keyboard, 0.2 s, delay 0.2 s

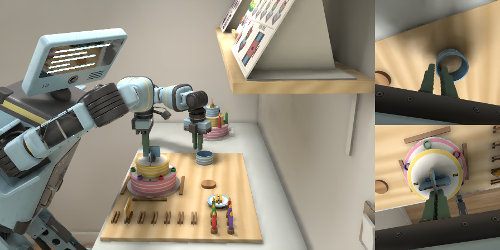R -161 506 1238, 0 100 0, -5 0 -100, 3. L 32 596 1465, 1 100 0, 84 0 -54, 14. Base. Camera 676, -1 32 95, 100 2 0

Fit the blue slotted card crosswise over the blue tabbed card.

R> f5
